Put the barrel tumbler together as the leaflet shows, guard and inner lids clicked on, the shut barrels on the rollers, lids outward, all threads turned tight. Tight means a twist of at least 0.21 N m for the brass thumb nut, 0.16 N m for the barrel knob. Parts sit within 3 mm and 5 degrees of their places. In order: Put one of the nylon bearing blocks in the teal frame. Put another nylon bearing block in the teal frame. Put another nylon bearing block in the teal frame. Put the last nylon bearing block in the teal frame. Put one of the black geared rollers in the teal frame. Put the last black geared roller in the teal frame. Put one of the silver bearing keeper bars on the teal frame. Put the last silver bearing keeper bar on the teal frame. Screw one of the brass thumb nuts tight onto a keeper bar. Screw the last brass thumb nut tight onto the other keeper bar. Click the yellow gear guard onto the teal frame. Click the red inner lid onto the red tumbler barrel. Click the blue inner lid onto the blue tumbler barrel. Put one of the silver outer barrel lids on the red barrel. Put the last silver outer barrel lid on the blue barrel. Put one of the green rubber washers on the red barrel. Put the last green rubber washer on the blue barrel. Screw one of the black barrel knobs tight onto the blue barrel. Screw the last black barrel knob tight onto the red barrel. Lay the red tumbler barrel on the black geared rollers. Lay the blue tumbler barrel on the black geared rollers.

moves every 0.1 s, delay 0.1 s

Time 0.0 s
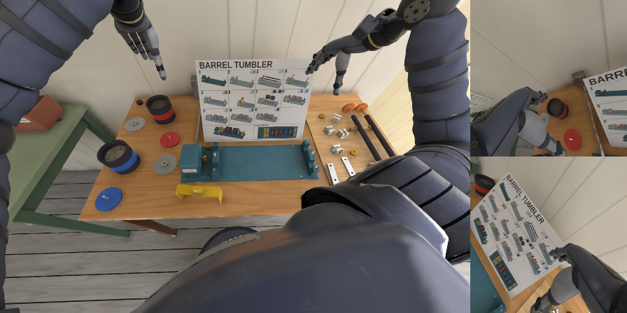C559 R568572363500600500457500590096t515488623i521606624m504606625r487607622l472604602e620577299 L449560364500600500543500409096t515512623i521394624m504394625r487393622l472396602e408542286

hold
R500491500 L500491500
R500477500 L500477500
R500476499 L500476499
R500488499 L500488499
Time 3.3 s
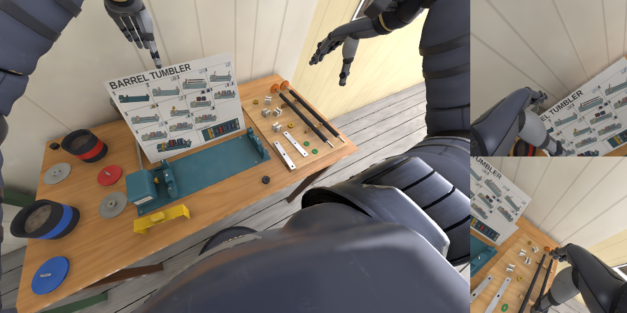C559 R568564363500600500457500591096t515488623i521606624m504604625r487606622l472604602e621570301 L449553364500600500543500410096t515512623i521394624m504394625r487393622l472396602e409537287

Ri495500500m502445459r502439468l506444494
Rm503462454r503450451l507440465
Ri498500500m502485468r502476457l504463454
Rr501495479l501492468
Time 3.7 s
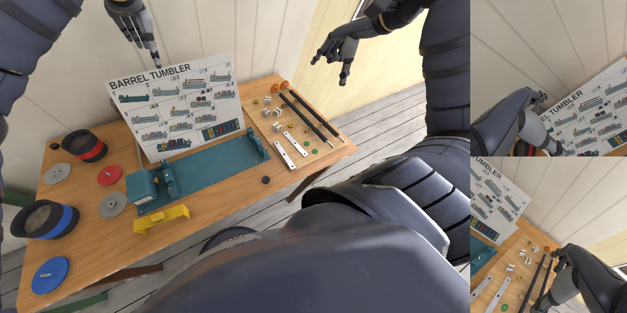C559 R568564363500600500457500591072t515488623i516604624m506545581r490541582l478540584e621570301 L449553364500600500543500410096t515512623i521394624m504394625r487393622l472396602e409537287

Rl500501486
Rt500501500i500498500m500500499r500501495l501501494
R495511501500509500500t500510501i500490501r500501495
R490527502500521500500t500513501i500487501
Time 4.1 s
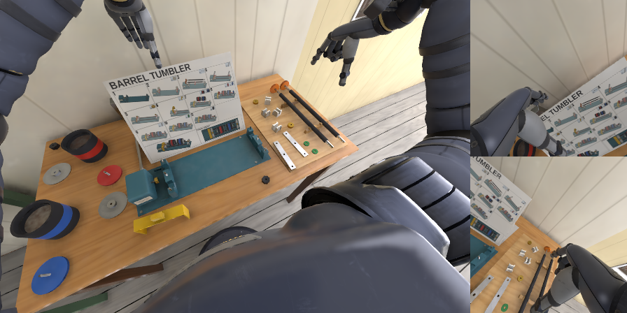C559 R568565363500600500459500591069t515489623i515603624m506543575r490540568l479539560e621570301 L449553364500600500543500410096t515512623i521394624m504394625r487393622l472396602e409537287

R486537503500527500500t500515501i500485501
R485538503500529500500t500513500i500486500
R485538503500529500500t500513500i500487500
R485537503500528500500t500512500i500494500
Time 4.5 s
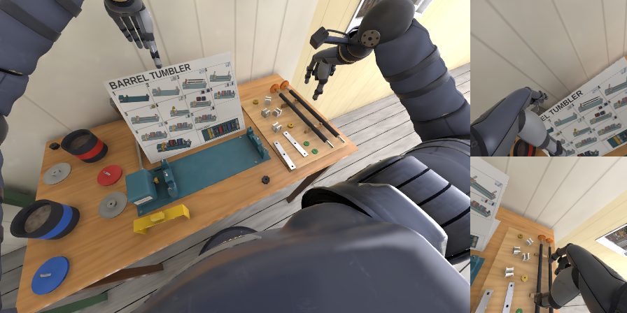C559 R562580365500600500499500600042t515507624i516584625m506543574r490540566l479539559e622571300 L449553364500600500543500410096t515512623i521394624m504394625r487393622l472396602e409537287

R487532502501524500500t500509500i500492500m500500499r500500499e505431509
R492525502501520500500t500501500i500496500m500501500r500501500e498408509
R493522501500517500500i500499500m500501500r500501500e483412515
R492521502500517501500t501512498i501488498m500500499r500500499l500500499e471432522
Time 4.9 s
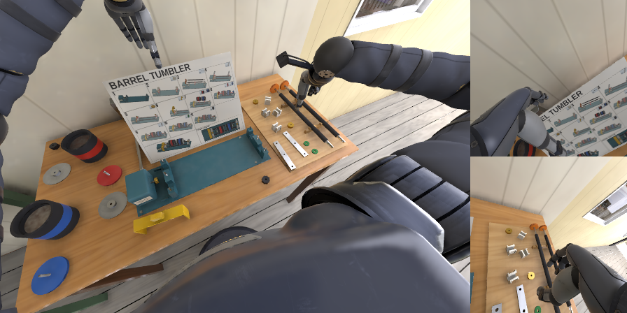C559 R558594366501600500532500595029t515515624i516576625m506544574r490540566l479539559e622543304 L449553364500600500543500410096t515512623i521394624m504394625r487393622l472396602e409537287

R488528503500521501500t500502500i500497500m500499500r500499500l500500501e455445534
R486536504500526501500t500511498i500490498m500499498r500500498l500500499e445462543
R485541504500528501500t499496501i499507501m500500501r500500501l500500501
R485541503500527500500
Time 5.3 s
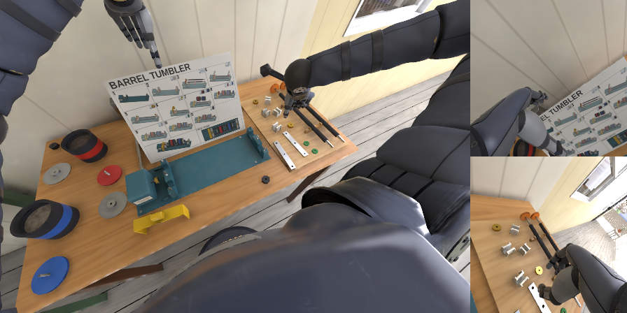C559 R553608367500600500562500578018t515523623i516568624m506543573r490540565l479539559e604518318 L449552364500600500543500410096t515512623i521394624m504394625r487393622l472396602e410537287

R490530501500519500500r500500501
R496516500500510501500t500497500
R500506500
R501502499500501500500
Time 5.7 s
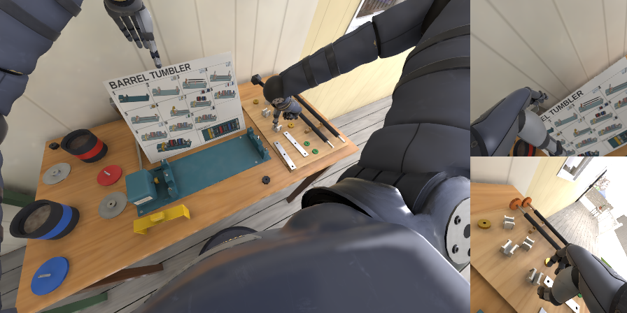C559 R549619368500600500579500561027t515518624i515576625m506544574r490540566l479539560e588520330 L449553364500600500543500410096t515512623i521394624m504394625r487393622l472396602e410537287

hold
hold
R500509500
R500518500
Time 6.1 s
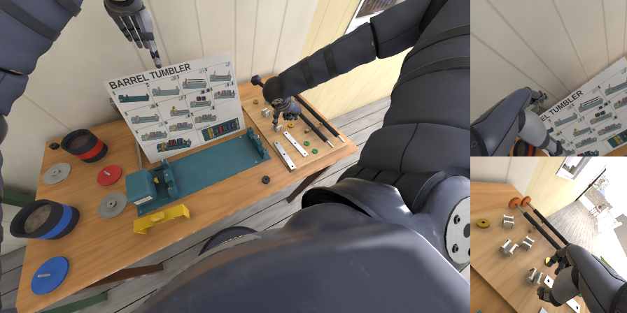C559 R549619368500600500579500561028t515517624i515576625m506544574r490540566l479539560e587521331 L449553364500600500543500410096t515512623i521394624m504394625r487393622l472396602e410537287

R501520500
R500518501
R500515500
R500512500
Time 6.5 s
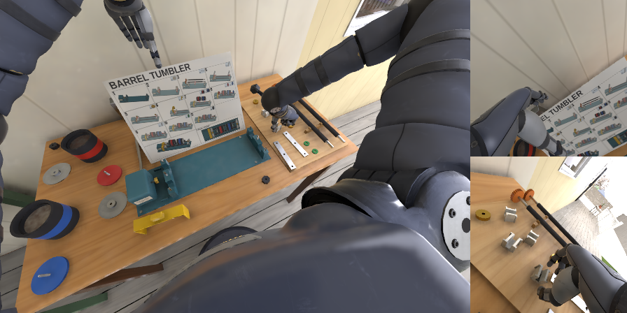C559 R549628368500600499579500561028t515517624i515576625m506544574r490540566l479539560e584524334 L449552364500600500543500410096t515512623i521394624m504394625r487393622l472396602e409537287

R500507499
R500503500
hold
hold
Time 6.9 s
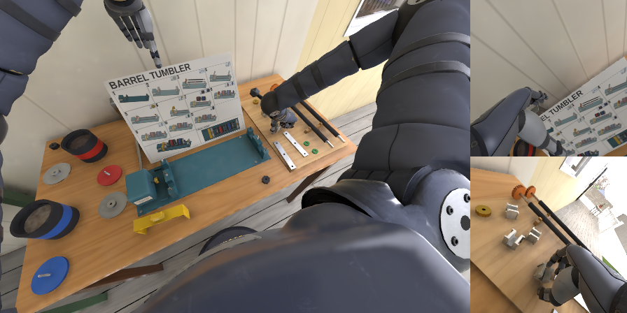C559 R549631368500600500579500561028t515517624i515576625m506544574r490540566l479539560e583526335 L449552364500600500543500410096t515512623i521394624m504394625r487393622l472396602e409537287

hold
Rt500506500i500495500
hold
Ri500495500
Rt500504500i500495500
Rt500504500i500495500
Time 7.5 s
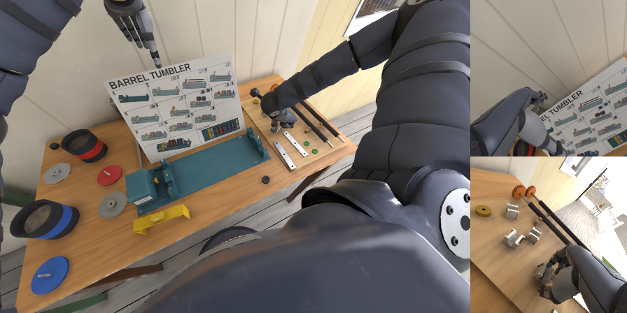C559 R549631368500600500579500561020t515522624i515572625m506544574r490540566l479539560e583526335 L449552364500600500543500410096t515512623i521394624m504394625r487393622l472396602e409537287

Rt500504500i500495500
Rt500504500i500495500
Rt500504500i500495500
Rt500502499i500497499
